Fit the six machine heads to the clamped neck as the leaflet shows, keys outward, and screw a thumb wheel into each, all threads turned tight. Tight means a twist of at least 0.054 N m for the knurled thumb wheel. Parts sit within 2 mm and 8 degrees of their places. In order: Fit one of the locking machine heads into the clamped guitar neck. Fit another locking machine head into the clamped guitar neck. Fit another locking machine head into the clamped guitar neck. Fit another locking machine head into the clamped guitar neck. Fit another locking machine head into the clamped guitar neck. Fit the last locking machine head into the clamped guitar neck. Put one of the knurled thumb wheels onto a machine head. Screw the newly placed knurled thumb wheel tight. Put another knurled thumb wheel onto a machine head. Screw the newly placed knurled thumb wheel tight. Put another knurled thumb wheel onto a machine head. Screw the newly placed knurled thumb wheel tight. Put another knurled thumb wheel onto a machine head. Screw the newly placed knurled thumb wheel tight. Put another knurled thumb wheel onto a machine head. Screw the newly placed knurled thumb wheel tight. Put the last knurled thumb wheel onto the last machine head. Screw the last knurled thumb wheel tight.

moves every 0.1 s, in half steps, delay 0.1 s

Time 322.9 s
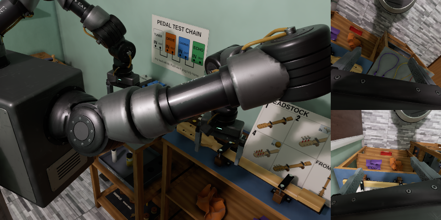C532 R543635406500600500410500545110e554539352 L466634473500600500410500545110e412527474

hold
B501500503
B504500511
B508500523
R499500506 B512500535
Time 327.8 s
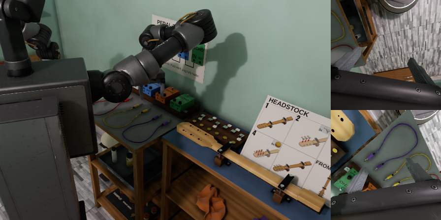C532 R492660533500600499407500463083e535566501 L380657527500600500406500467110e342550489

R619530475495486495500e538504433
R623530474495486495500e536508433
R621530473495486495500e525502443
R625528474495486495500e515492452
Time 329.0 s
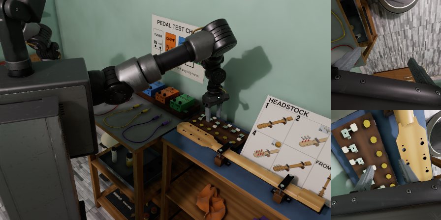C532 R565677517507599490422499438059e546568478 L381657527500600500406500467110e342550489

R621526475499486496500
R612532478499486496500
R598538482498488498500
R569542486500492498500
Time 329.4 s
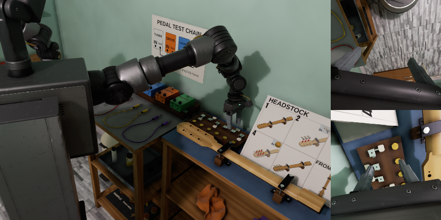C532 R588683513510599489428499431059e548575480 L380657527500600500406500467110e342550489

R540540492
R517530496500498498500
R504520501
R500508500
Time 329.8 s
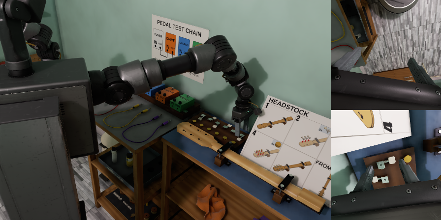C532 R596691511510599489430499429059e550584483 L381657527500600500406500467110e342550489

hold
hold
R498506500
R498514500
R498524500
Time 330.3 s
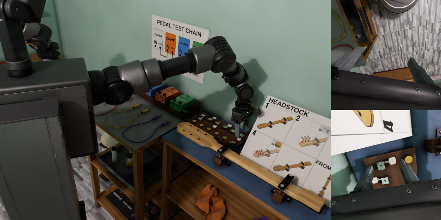C532 R596692511511599489430500429059e550585484 L381657527500600500406500467110e342550489

R500528498
R500526498
R500520500
hold
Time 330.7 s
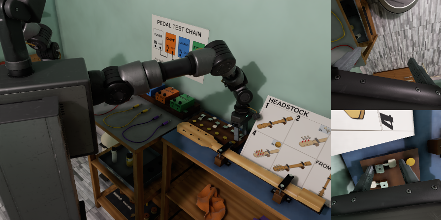C532 R596697511510599489430499429059e550589484 L381657527500600500406500467110e342550489

R498502500
hold
R498500500500500500460
R500500500500500500460
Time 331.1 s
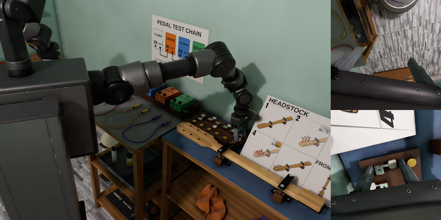C532 R596698511511599489430500429059e550590485 L380657527500600500406500467110e342550489

R500500500500500500460
R500500498500500500490
R500500498500500500490
R500500500500500500490
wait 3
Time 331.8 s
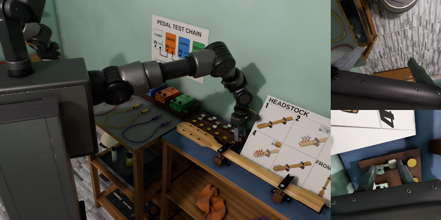C532 R596698511511599489430500429049e550590485 L380657527500600500406500467110e342550489

hold
R500488500
R500476500
R498454500500496500500
R494436499500488500500
R486424502502466500500
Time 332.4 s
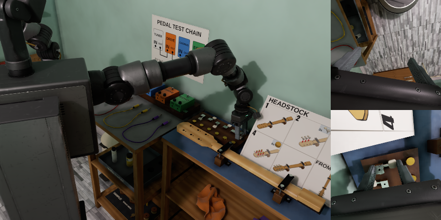C532 R596694511511599489430500428049e550586484 L381657527500600500406500467110e342550489

R475426504500442500500
R463434507500414500500
R450446511500396500500
R439462515500386500500
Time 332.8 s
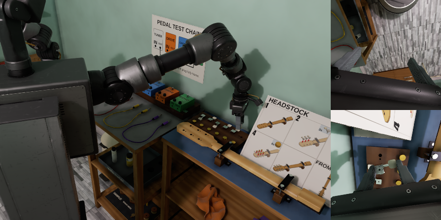C532 R591680512514599494462500408048e547570480 L380657527500600500406500467110e342550489

R431478518500386502500
R424492519500386502500
R420498521500386502500e477462505
R418500520500384500500e478468511
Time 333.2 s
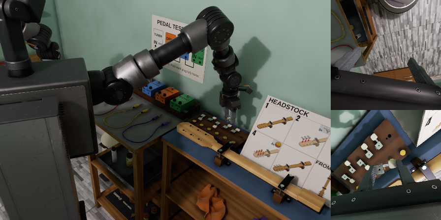C532 R578674515514599506539500408048e541558478 L380657527500600500406500467110e342550489

R418500520500384500500e480474513
R418500518502384502500e482482514
R420500519500384502500e483486518
R420500521500384502500e482488524
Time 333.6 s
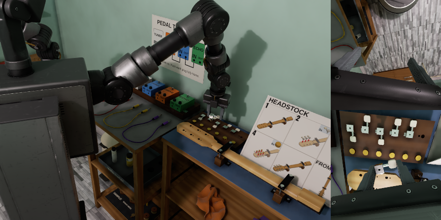C532 R562674520506599514594499465048e537553481 L380657527500600500406500467110e342550489

R420502521500384500500
R425506517500394500500
R435508515500406500500
R454516511500432502500
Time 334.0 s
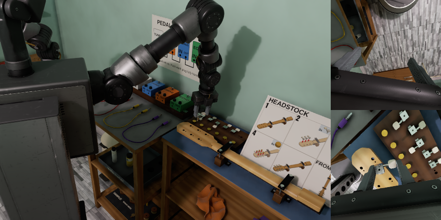C532 R546675524494599514590499543048e533551486 L381657527500600500406500467110e342550489

R473524506500458502500
R488524502500482500500
R496518499500494500500
hold
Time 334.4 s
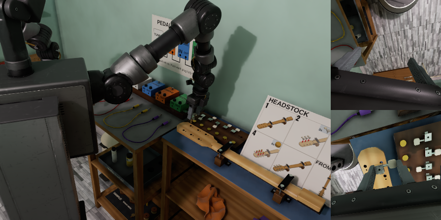C532 R539679526490599510571500571049e533553491 L380657527500600500406500467110e342550489

hold
hold
R500500500
hold
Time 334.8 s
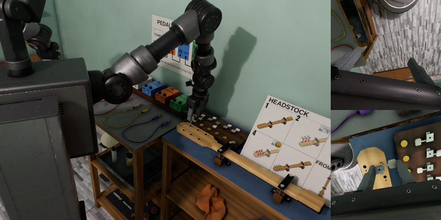C532 R539680525489599510570500571049e534554491 L380657527500600500406500467110e342550489

R500506500
R500512498
R500520498
R500524498
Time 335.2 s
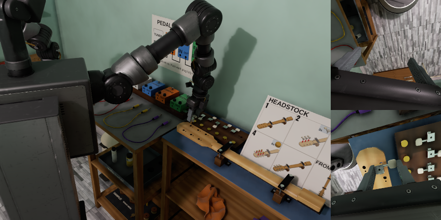C532 R539682525489599510570500571049e534555492 L380657527500600500406500467110e342550489

R500526498
R500522500
R500518500
R498516500
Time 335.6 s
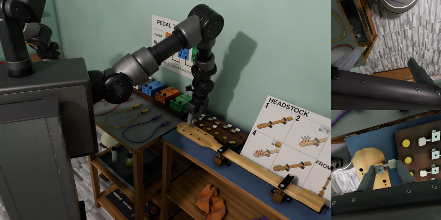C532 R539687525489599510570500571049e536560493 L381657527500600500406500467110e342550489

R500514500
R500510500
hold
hold
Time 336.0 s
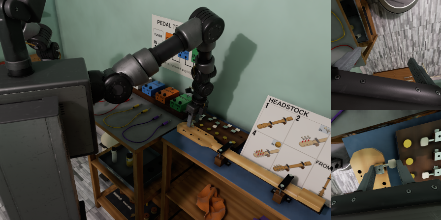C532 R539690525489599510570500571048e537562493 L381657527500600500406500467110e342550489

hold
R500500500500500500511
hold
hold
hold
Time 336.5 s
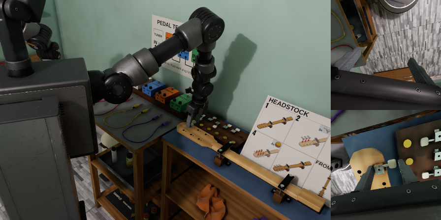C532 R539690525489599510570500571059e537562493 L380657527500600500406500467110e342550489

R500494500
R498486500
R500472500500506500500
R502460500500514500500
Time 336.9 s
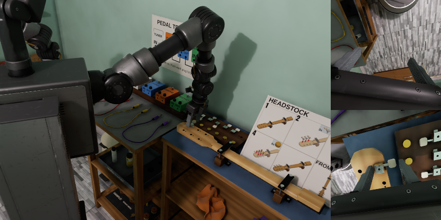C532 R539688525489599510571500571059e537562493 L381657527500600500406500467110e342550489

R508460501500534498473e483466489
R515470506498562498500
R523484509496588497500
R527494512496602499500
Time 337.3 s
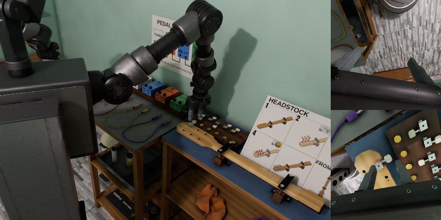C532 R541681526494599512589500546038e534556491 L380657527500600500406500467110e342550489

R531500513496610499500
R531502513496612501500
R529500512496614501500
R527500512496612501500
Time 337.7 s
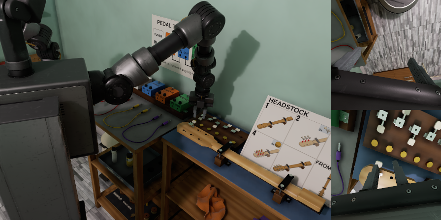C532 R547681529502599510596501471032e536557489 L381657527500600500406500467110e342550489

R529500512496610501500e507520509
R529502512495612503500
R531500511497612504500
R529500512497612504500
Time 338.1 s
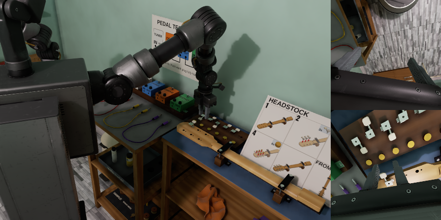C532 R553681531506600504548500412032e538561490 L380657527500600500406500467110e342550489

R529500510499614504500
R529500510499612504500
R529500512501610504500
R529500512501612504500
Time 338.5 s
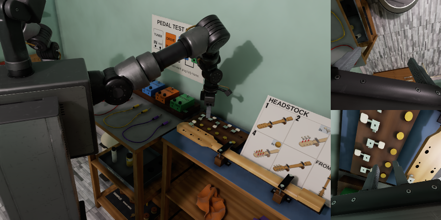C532 R559681533504600499471500404032e542568489 L381657527500600500406500467110e342550489

R527502512503612505500
R527504512504612503500
R527508510502610500500e512534498
R525512510500612500500
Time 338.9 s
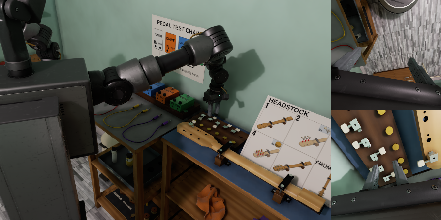C532 R565682536500600500412500452032e546576486 L381657527500600500406500467110e342550489

R525516510500612500500
R525518510500612500500
R523518509500606500500
R521520509500598498500
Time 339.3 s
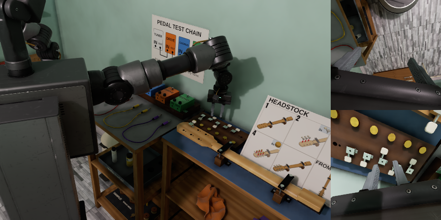C532 R570685538500600500404500529032e548585487 L380657527500600500406500467110e342550489

R515524506500576498500
R510530503500548500500
R504528501502526500500
R502522500
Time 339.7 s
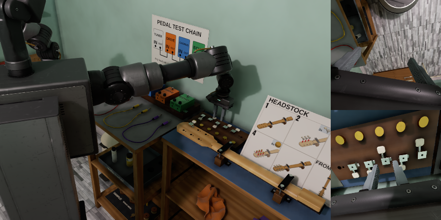C532 R573690539500600500428500569032e549593488 L380657527500600500406500467110e342550489

R500512500
hold
hold
hold
R500504498
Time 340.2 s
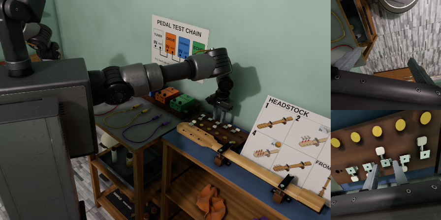C532 R573693539500600501429500571032e549595488 L380657527500600500406500467110e342550489

R498508498
R498516498
R498520500500498500500
R498520500
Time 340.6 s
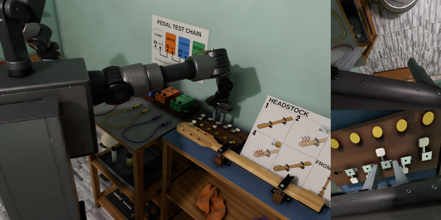C532 R573695539500600500429500571032e550596488 L381657527500600500406500467110e342550489

R498514500
R500506500
hold
hold
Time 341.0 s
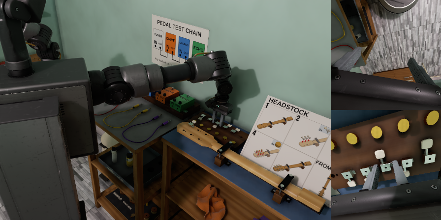C532 R573698539500600500429500570032e549598489 L381657527500600500406500467110e342550489

R500500498498500500468
hold
R500500500500500500500
hold
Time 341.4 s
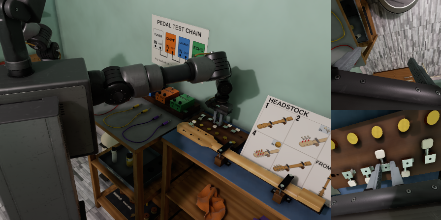C532 R573698539500600500429500570020e549599489 L380657527500600500406500467110e342550489

hold
hold
R498490500
R498476500
R498454500500496500500
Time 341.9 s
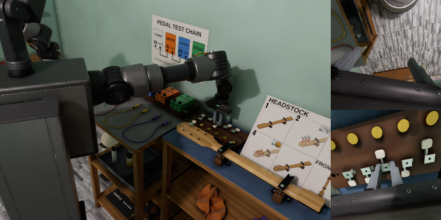C532 R573697539500600500429500570020e549598489 L381657527500600500406500467110e342550489

R496438497500488500500
R493432493500466500500
R488436488500440500500
R482444483500414500500
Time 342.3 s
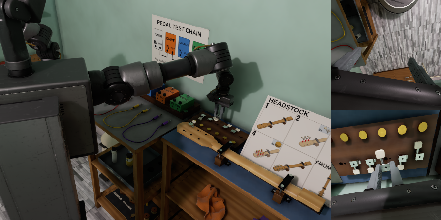C532 R572685538500600500418500558020e549590487 L381657527500600500406500467110e342550489

R479452481500396500500
R473460478500386500500e484428488
R470468473498384500500
R464478468498384500500
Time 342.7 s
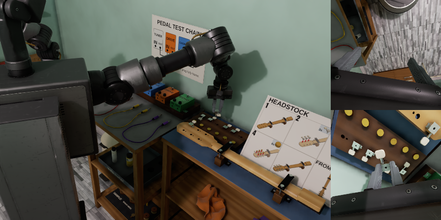C532 R567676534501600500401501489020e547576483 L381657527500600500406500467110e342550489

R462488466500386502500
R461496464500386502500
R461498462500386502500
R459500462500384500500
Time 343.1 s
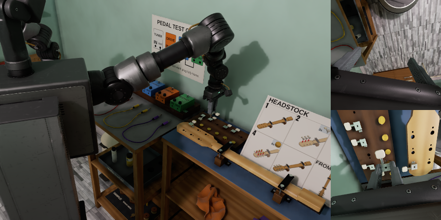C532 R560674527500600500440500420020e544565481 L381657527500600500406500467110e342550489

R457500461500386500500
R457500461500384500500e478462501
R459500464500386500500e477464505
R462504466500394500500
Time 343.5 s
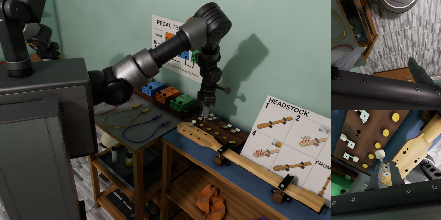C532 R551674520501600500516500401020e540557480 L380657527500600500406500467110e342550489

R466508471500408502500
R475518478500432502500
R486524488500460500500
R493524493500482500500
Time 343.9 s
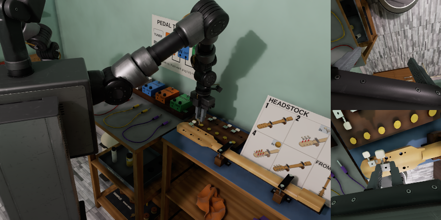C532 R545677514500600500567500426020e537553481 L380657527500600500406500467110e342550489

R498518498
R500510500
hold
hold
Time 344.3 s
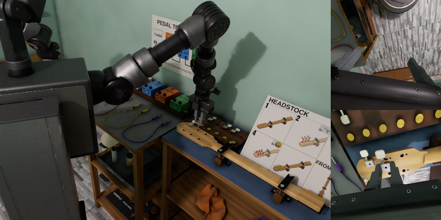C532 R545680514500600500571500429020e539556482 L381657527500600500406500467110e342550489

hold
R500504500
R500510500
R500520500
R500526500500498500500
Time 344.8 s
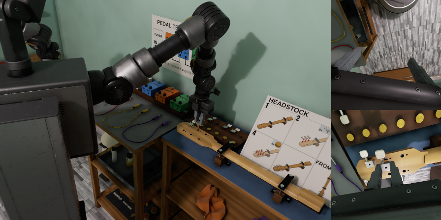C532 R545681514500600500571500429020e539557482 L380657527500600500406500467110e342550489

R500526498
R500522498
R500518500
R498516500
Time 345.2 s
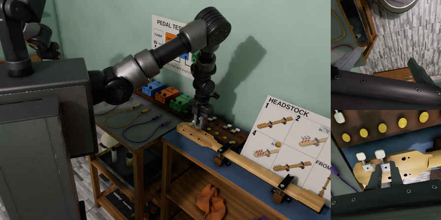C532 R545686514500600500571500430020e541561483 L381657527500600500406500467110e342550489

R498512500
R500508500
R500504500
hold
